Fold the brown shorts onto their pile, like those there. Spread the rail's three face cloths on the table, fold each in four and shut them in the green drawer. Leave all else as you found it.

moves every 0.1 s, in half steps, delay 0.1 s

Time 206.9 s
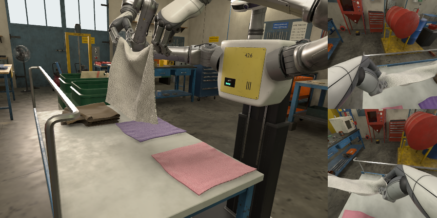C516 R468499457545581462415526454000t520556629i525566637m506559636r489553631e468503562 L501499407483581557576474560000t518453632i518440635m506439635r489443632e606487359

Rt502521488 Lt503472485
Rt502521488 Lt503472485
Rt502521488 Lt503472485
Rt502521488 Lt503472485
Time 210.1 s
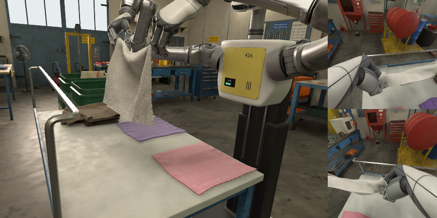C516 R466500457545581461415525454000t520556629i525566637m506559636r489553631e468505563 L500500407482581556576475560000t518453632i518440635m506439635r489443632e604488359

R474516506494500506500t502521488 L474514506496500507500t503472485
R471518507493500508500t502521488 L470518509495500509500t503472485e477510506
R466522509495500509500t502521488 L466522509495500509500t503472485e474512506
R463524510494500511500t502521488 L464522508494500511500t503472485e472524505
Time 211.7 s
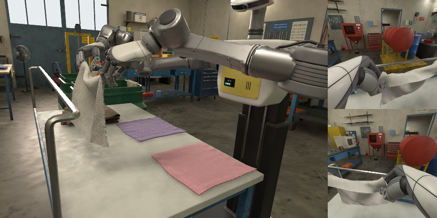C516 R429526462523581446413492451000t520556629i525566637m506558636r489553631e473527575 L462525411460582542579508561000t518453632i518440634m506439635r489443632e581510367

R459538500494500511500t502521488 L459538500494500511500t503471485e473532520
R462536502493502510500t502521488 L463536501494500511500t503472484
R466534500493502508500t502521488 L466532500494500511500t503472484
R468532501495500509500t502521488 L469532499495498509500t503471484
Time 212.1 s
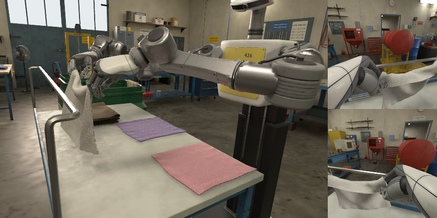C516 R418535462517580442414483452000t520556629i525566637m506558635r489553631e475534574 L452535412454580538578517560000t518453632i518440634m506440635r489444632e575519372

R471528498495500509500t502521488 L472530496496498507500t503471484
R476524498496502507500t502521488 L476526498496500507500t503471484
R480520498497502505500t502521488 L479520498496500507500t503471484
R482516499497500505500t502521488 L482516499t503472484
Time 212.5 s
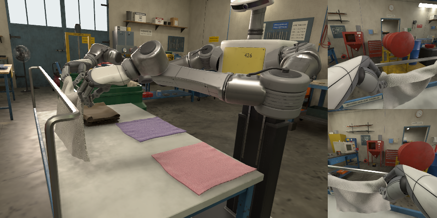C516 R411541462513579440415478453000t520556629i525566637m506558635r489553631e476537573 L445541411450579535577522560000t518452632i518440634m506440635r489444632e571524375

R487512500t502521488 L488514498498500504500t503472484
R491508500498500504500t502521488 L493510501498500504500t503471484
R496504498t502521488 L498504499t503471484
Rt502521488 L501500498t503472484
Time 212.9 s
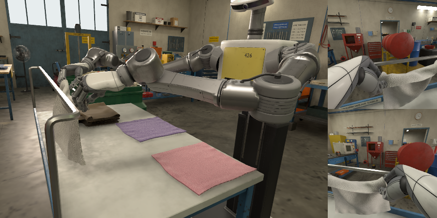C516 R408544462511578439415476453000t520556629i525566637m506558635r489553631e476538572 L442544411449579534577524559000t518452632i518440634m506440635r489444632e570527377

Rt502521488 Lt503472484
Rt502521488 Lt503472484
Rt502521488 Lt503471484
Rt502521488 Lt503471484
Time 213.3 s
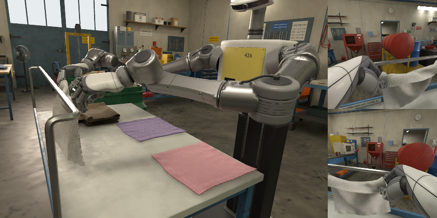C516 R408544461511578439415475453000t520556629i525566637m506558635r489553631e476538572 L442544411448579534577525559000t518453632i518440634m506440635r489444632e570527377

Rt502521488 Lt503472484
R505496498t502521488 L505496498t503472484
Rt502521488 Lt503472484
Rt502521488 Lt503471484
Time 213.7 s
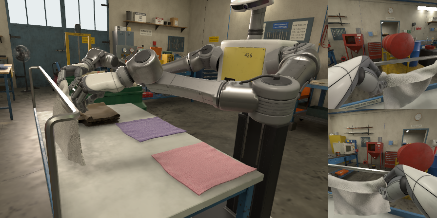C516 R408544461511578439415475453000t520556629i525566637m506558635r489553631e476539572 L442544411448579534577525559000t518453632i518440634m506440635r489444632e570527377

Rt502521488 Lt503471484
Rt502521488 Lt503472484
Rt502521488 Lt503472484
Rt502521488 Lt503472484
Rt502521488 Lt503471484
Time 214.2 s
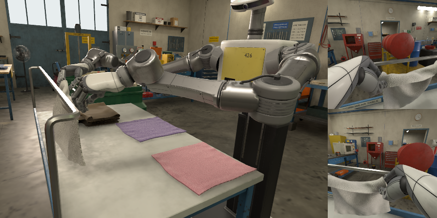C516 R408544461511578439415475453000t520556629i525566637m506558635r489553631e476539572 L442544411448579534577525559000t518453632i518440634m506440635r489444632e570527377

Rt502521488 Lt503471484
Rt502521488 Lt503472484
Rt502521488 Lt503472484
Rt502521488 Lt503472484
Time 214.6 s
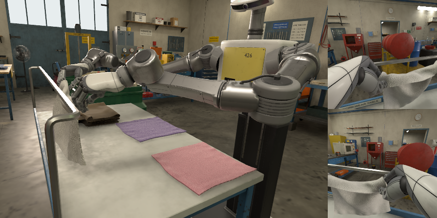C516 R408544461511578439415475453000t520556629i525566637m506558635r489553631e476539572 L442544411448579534577525559000t518452632i518440634m506440635r489444632e570527377

Rt502521488 Lt503471484
Rt502521488 Lt503471484
R503502499t502521488 L503502499t503472484
R501510498t502521488 L501510498t503472484
R499520497t502521488 L499520497t503472484
R497524496t502521488 L497524496t503471484
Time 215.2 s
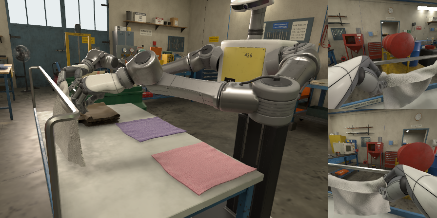C516 R408547461511578439415475453000t520556629i525566637m506558635r489553631e476540572 L441546410448579534577525559000t518453632i518440634m506440635r489444632e570528377

R497526496t502521488 L497526496t503471484
R496524495t502521488 L496524495t503472484
R492524493t502521488 L492524493t503472484e494514511
R488522489t502521488 L487522491t503472484e489508512
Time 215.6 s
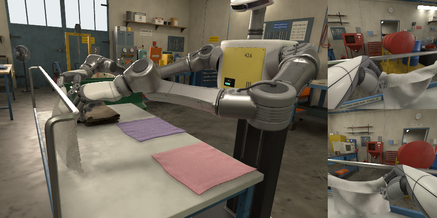C516 R406552460511578439415475453000t520556629i525566637m506558635r489553631e477542571 L440551410448579534577524559000t518452632i518440634m506440635r489444632e570531379

R484522487t502521488 L484524487499498502500t503471484e488508514
R485522490t502521488 L488524489t503471484
R494522494500502500500t502521488 L495524493502500501500t503472484
R504524500502502496500t502521488 L504524500504500497500t503472484
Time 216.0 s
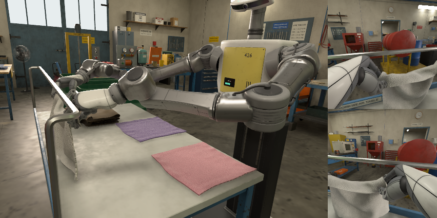C516 R403557458511578439415476453000t520556629i525566637m506558635r489553631e476543567 L436557408448579534576525560000t518452632i518440634m506440635r489444632e568533381

R512524507504500493500t502521488 L511524506504500493500t503472484
R516522509507500492500t502521488 L514524508505500491500t503471484
R518520510507500492500t502521488 L516520509507500492500t503472484
R518518510507500490500t502521488 L519520510507500490500t503472484
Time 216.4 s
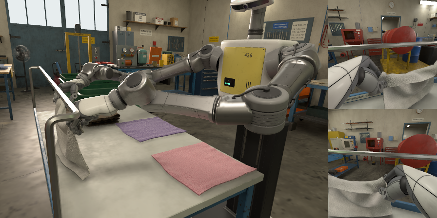C516 R405563459515580441414481453000t520556629i525566637m506558635r489553631e477544567 L438562409452580537577519560000t518452632i518440634m506439635r489444632e568534381

R519516510507500490500t502521488 L519516510506500489500t503472484
R521514511507500490500t502521488 L521514511507500488500t503472485
R521514511508500489500t502521488 L521514511507500488500t503472485
R521512511508500486500t502521488 L523514512508500489500t503472485
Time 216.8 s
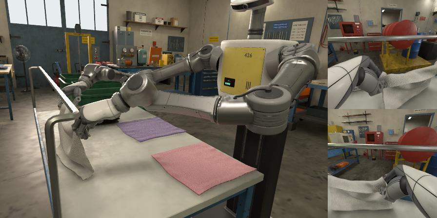C516 R409567462522581446413492452000t520556629i525566637m506558635r489553631e477544569 L442567412459581541578509561000t518452632i518440634m506439635r489444632e569534380

R523512512508500486500t502521488 L523514512508500489500t503472485
R525514513508500489500t502521488 L524514511509500487500t503472485
R525514513508500489500t502521488e495490502 L525514513508500486500t503472485
R525514513509498487500t502521488 L525514513508500486500t503472485e495484497
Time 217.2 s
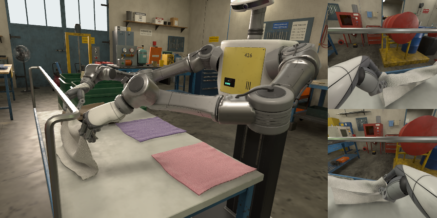C516 R413570465528582450412501452000t520556629i525566637m506558635r489553631e478544570 L446570414465582546579499562000t518452632i518440634m506439635r489444632e570534379

R525514513509498487500t502521488 L525516513508500486500t503472485e496488498
R523514512509500487500t502521488 L523514512509502487500t503472485
R522516514509500487500t502521488 L525518513509500487500t503472485
R524516515509500487500t502521488 L523516512509500487500t503472485
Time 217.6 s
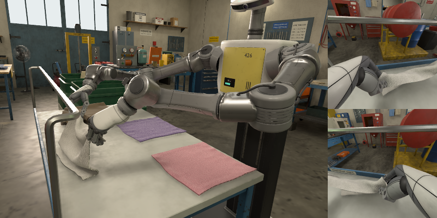C516 R418574468537582456413514452000t520556629i525566637m506558635r489553631e477542572 L452574418474582551578486561000t518452632i518440635m506439635r489444632e571532378

R525516513509500487500t502521488 L525518513509500487500t503472485
R525516513509500487500t502521488 L525516513508500486500t503472485
R525516513509500487500t502521488 L525518513508500486500t503472485
R525516513509500487500t502521488 L525516513509502487500t503472485
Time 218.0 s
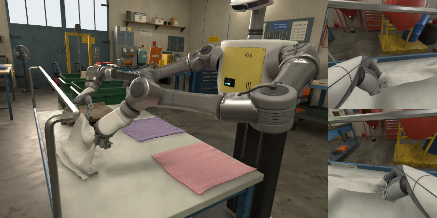C516 R423578471544581460415524454000t520556629i525566637m506558635r489553631e477541573 L456578420481581556576476561000t518452631i518439635m506439635r489444632e571532378

R525516513509498487500t502521488 L525518513509500487500t503472485
R524516515509498487500t502521487 L525516513509500487500t503472485
R524516515509500487500t502521487 L524516515508500486500t503473485
R524516515509500487500t502521487 L525516513507500488500t503473485m500511495
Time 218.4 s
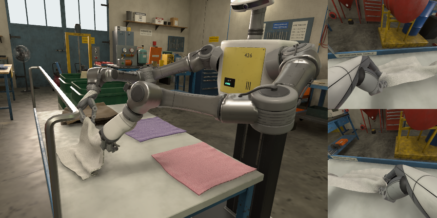C516 R428582475553578466418536456000t520556629i525566637m506558635r489553631e478541574 L461582424489578562573464558000t518451631i518439635m506439635r489444632e572533378

R525516513508500489500t502521488 L524516515508500489500t503473485
R524516515508500489500t502521488 L525516513509500487500t503473485
R524514515508500489500t502521488 L525516513509502487500t503473485e494496503
R524514515509500487500t502521488 L525516513508502489500t503473485
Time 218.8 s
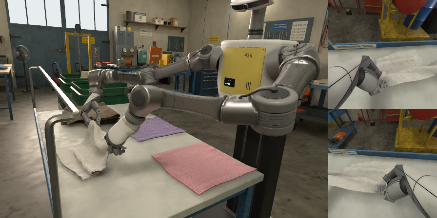C516 R433586478559575471422546458000t520556629i525566637m506558635r489553631e478541575 L466586427496575566569454556000t519451631i518439635m506439635r489444632e572534378

R525516513509500487500t502521487 L525514513507500488500t503473485
R525516513508500489500t502521487 L524514515507500488500t503473485
R524514515508498489500t502521487 L524514515508500489500t503473485
R524512515508498489500t502521488 L525516513508500489500t503473485
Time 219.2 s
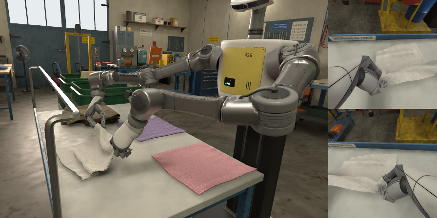C516 R438590481566571475426555461000t520556629i525566637m506558635r489553631e478542576 L471589431502571570565446553000t519451631i518439635m506439635r489444632e572535378

R525512513508500489500t502521488 L525514513508500489500t503473485
R525514513507500490500t502521488 L523514512507500488500t503473485
R523512512506500489500t502521487 L523514512506500489500t503473485
R522512514506500489500t502521487 L523512512507502490500t503473485
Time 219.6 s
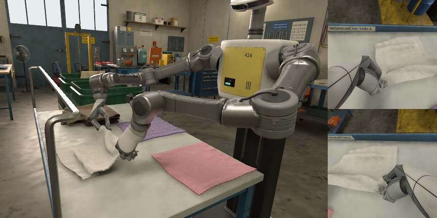C516 R442593484571567479431562464000t520556629i525566637m506558635r489553631e479542577 L476593434508567574560438550000t519451631i517439635m506439635r489444632e573536378

R522512514507500490500t502521488 L523512512507502490500t503473485
R523512512507500490500t502521488 L523512512506500489500t503473485
R523510512507500490500t502521488 L523512512506500489500t503473485
R521510511505498491500t502521488 L523510512507500490500t503473485
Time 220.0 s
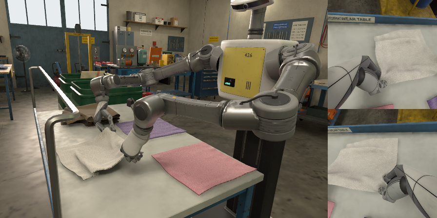C516 R447595487576562481435569467000t520556629i525566637m506558635r489553631e479543577 L480596437513563577556431547000t519451631i517439635m506439635r489444632e573538379

R521510511505498491500t502521487 L521510511507500492500t503473485
R521510511507500492500t502521487 L521510511505500491500t503473485
R521508511507500492500t502521488 L519510510505500491500t503473485
R519508510507500492500t502521488 L519508510505500491500t503473485
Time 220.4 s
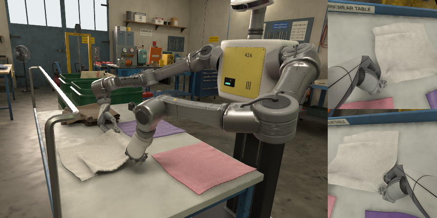C516 R451598490580558484440574470000t520556629i525566637m506558635r489553631e480544578 L484598439516559579551426544000t519450631i517439635m506439635r489444632e574540379

R519508510505500491500t502521488 L519508510507500492500t503474485
R518508510504500493500t502521488 L517508511506502494500t503474485
R518508510506500494500t502522488 L518508510504502493500t503474486
R518506510506500494500t502522488 L518508510504500493500t503474486
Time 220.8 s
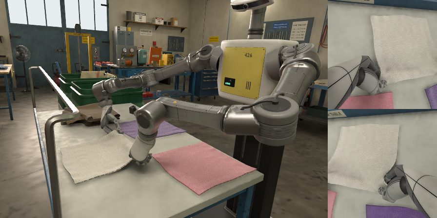C516 R454600492583554486444578473000t520556629i525566637m506558635r489553631e480545579 L487600441520555581548422541000t519450631i517439635m506439635r489444632e575541379

R514504508503500495500t502522487 L514506508504500493500t503474486
R509502505t502521487 L509502505t503474486
Rt502521487 Lt503474486
Rt502521487 Lt503474486
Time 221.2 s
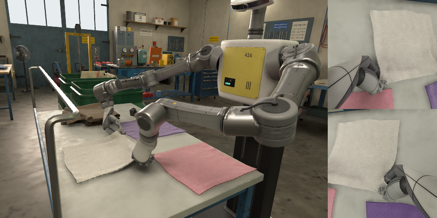C516 R456601493584553487446580474000t520556629i525566637m506558635r489553631e481545579 L489601443522553582545420539000t519450631i517439635m506439635r489444632e575542380

Rt502522487 Lt503474486
R503496499t502520489 L503496499t502475487i504521491m500511495
R504494500t500508496i497480493m500495497r500504500 L504496500t501486494i504515494m500507497r500497500
Rt498492503i499490497m500500499r500507500 L504494500t498504501i505505498m501500499r500493500
R506494501t496481505i499499498m501507500r500512500 L505494503t497514503i503496500m501496500r500492499
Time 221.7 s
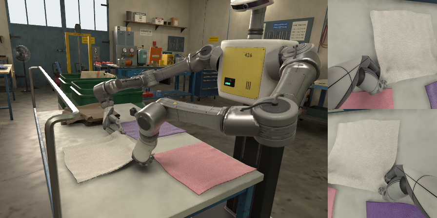C516 R456600493584553487446580474000t520555629i526566638m506558635r489556631e481545580 L489600443522553582545420539000t518451632i522437636m506437636r489442631e575542379

R506494501t497483506i499494498m501504500r500506500 L505494503t498513503i503500500m501500499r500495500
R506492501t496478505i499497497m501507500r500506500 L505494503t498514502i503496500m500497499r500494500
Rt498491502i499498499r500501500 L506494501t499505501i501498500m500499500r500497500
R504494502t499495500i499504499m500506500r500505500 L504494500t499505500i500495500m500495500r500494500
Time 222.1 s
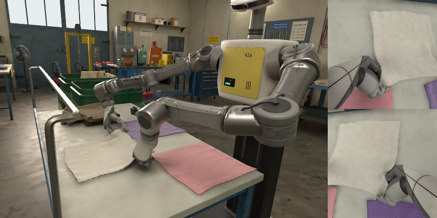C516 R457599493584553487446580474013t516534635i525562635m507565635r489564631e481544580 L490599443522553582545420540016t516467635i525435635m507434635r489434631e575541379

R505492503t500496499i500508500m500506500r500507500 L504494500t499505499i499493500m500493500r500493500
R506492501t499494499i501511501m500508500r500509500 L505492503i500493500m500493500r500493500
Rt499495499 Lt499504500m500495500
R504496500 Lr500498500
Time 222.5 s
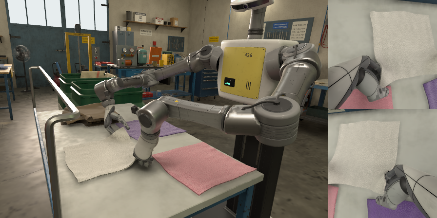C516 R457599494584553487446580474028t515529634i525573636m507573635r489573631e481544581 L490599444522553582545420540028t515472634i525427635m507427635r488427631e575541379

R501496503i500501500 L505498496
R497496510 L510496490e507494492
R491494516 L514496483e511492488
R489494521 L516494479
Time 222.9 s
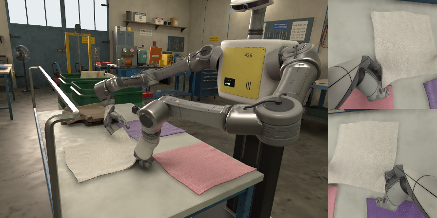C516 R456598495584553487446580474030t515528634i525574636m507574635r489574631e481544582 L491598442521553582545420540030t515473634i525427635m507426635r488426631e576541378

R488492523 L517494477
R487494525 L520494475
R487494525 L520494475
R487494525 L520494476
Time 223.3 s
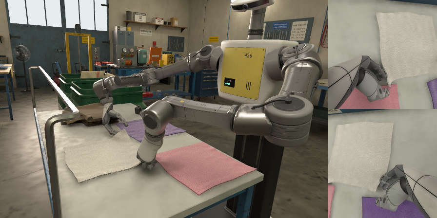C516 R453597500584553486446580474030t515528634i525574636m507574635r489574631e481542584 L495598437521553582545420540030t515473634i525427635m507426635r488426631e580539375

R488492523 L517494477
R490494519 L516496479
R491496516 L514496483
hold
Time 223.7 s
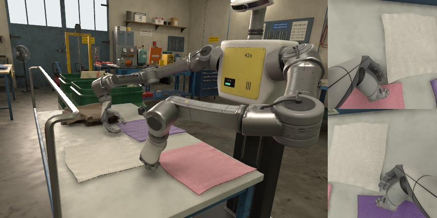C516 R450597505584553486446580474030t515528634i525574636m507574635r489574631e481541586 L498597433521553582545420540030t515473634i525427635m507426635r488426631e584538372

R501496503
hold
L503498499
R504496497t499497500i500503500m500503500r500503500 L504496497t500502500i500497500m500498500r500497500
R506492494t499494500i500506500m500506500r500507500 L506492494499500502500t499505500i500494500m500494500r500494500
R508486493501498503500t498491500i500509500m500509500r500510500 L509488491498500504500t499509500i500491500m500491500r500491500
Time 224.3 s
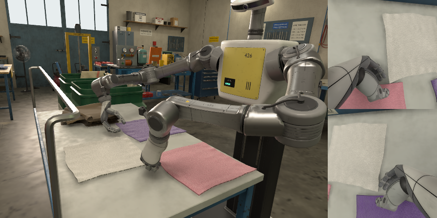C516 R450596505584553487446580474031t515527634i525574636m507575635r489574631e481541586 L498596432522553582545420539031t515473634i525426635m507426635r488425631e585538371

R512482491501496507500t499492500i500508500m500508500r500508500 L511486488495502504500t499509500i500491500m500491500r500491500
R513480489501496512500t499494500r500505500e496486503 L513484489491502504500
R514480487500496513500 L514482487488504505500
R515478485498496512500 L515480485488504505500
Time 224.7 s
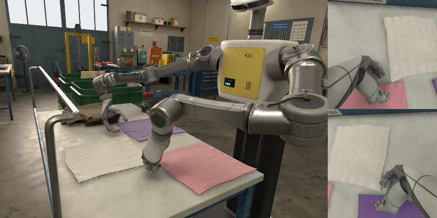C516 R451593503581558489442577472050t513518634i525584636m507584635r489585631e481538587 L500594430521557579548423543051t513482634i525416635m507416635r488415631e587535369

R517478482500496513500 L516480484487506507500
R521478477500494513500 L518480483487506507500
R525476475499494515500 L520480479487506507500
R527476471498494517500 L523480478485506508500
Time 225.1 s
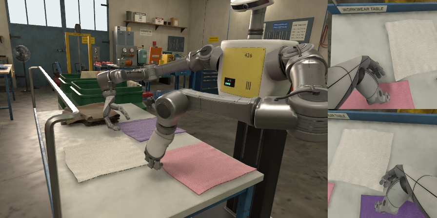C516 R454590500576564491436571470051t513517634i525584636m507585635r489585631e481537588 L503591426521564574552429547051t513483634i525415635m507415635r488415631e590532367

R530476471499494518500 L524480477485506508500
R531478467499494518500 L527480476485506508500
R534480462499494518500 L528480474485506508500
R539482457498494517500 L529482472485506508500
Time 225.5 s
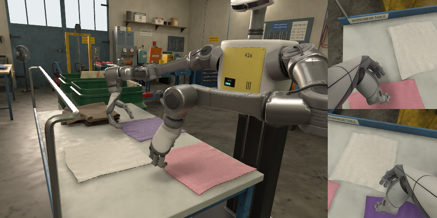C516 R460585493566575494428561466051t513517634i525584636m507585635r489585631e480536587 L508587420520575564559439553052t513483634i525415635m507415635r488414631e596527363

R543482455499494518500 L531484471485506508500
R546482452499494518500 L532484470482506508500e531476485
R548484449498494520500 L535486469482508508500
R552488446498492520500 L535488469482508508500
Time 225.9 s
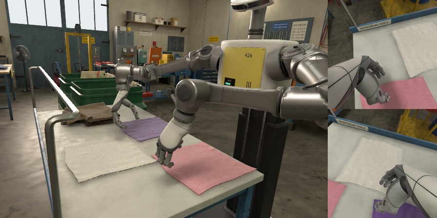C516 R467583485557582496423552463051t513517634i525584636m507585635r489585631e479537583 L513584415518582555564448557052t513483634i525415635m507415635r488414631e601524360

R554490443498492520500 L538490468482506508500
R556492439498494520500 L539492466482506508500
R558494438498494520500 L540494465483506507500
R561496438498492520500 L540496467483508507500
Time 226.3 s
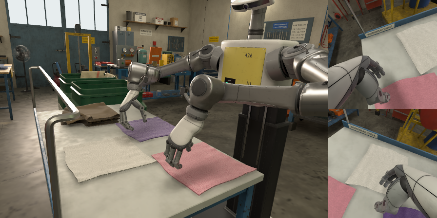C516 R478581471543590498418539459051t513517634i525584636m507585635r489585631e477542570 L521582406514590541570462560052t513483634i525415635m507415635r488414631e612520357

R560496435498492520500 L540496467484508509500
R561498433499494518500 L540498467484506509500
R563500434499494518500 L540500467483506507500
R562504436499494518500 L539502469483506507500
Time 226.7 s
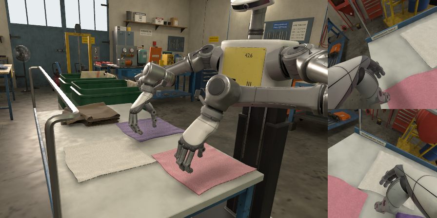C516 R489581459532595499415528455051t513517634i525584636m507585635r489585631e476546557 L528582399511595530575473560052t513483634i525415635m507415635r488414631e621519356

R559506437499494518500e509512412 L537502470485506508500
R558504438498492517500e513510414 L536502472485506508500
R557504440498494517500e516508416 L537504474485506508500
R555506444498494517500e520508417 L536506476485504508500
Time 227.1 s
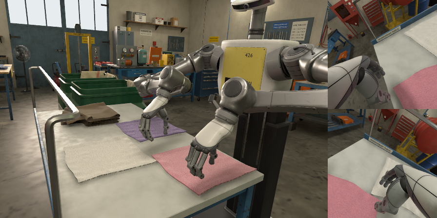C516 R502582444518598500415516450051t513517634i525584636m507585635r489585631e479549534 L536583391506598517579485559052t513483634i525415635m507415635r488414631e634517355

R552506446499494515500e522504421 L533504477487504507500
R550508450500494513500e524504426 L528504477487506507500
R544506456500496513500e524502434 L527504480488506505500
R540506460498496512500e525500441 L525506484488504505500
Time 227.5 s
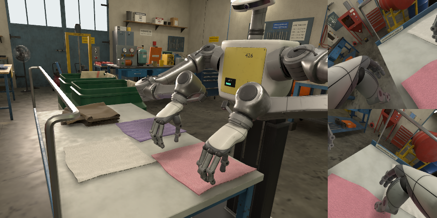C516 R511584433508600501415507447051t513517634i525584636m507585635r489585631e483550521 L542584386502600508581494558052t513483634i525415635m507415635r488414631e641516356

R535506464498496512500 L521504486488502505500
R529504472499496511500 L516504491491502504500
L509502496
L504498500497502501500
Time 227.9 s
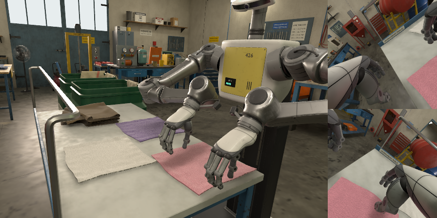C516 R519585425499600500417499445051t513517634i525584636m507585635r489585631e488550509 L547586382498600500583502556052t513483634i525415635m507415635r488414631e647516357

R500500504
L500498504500500500500
hold
hold
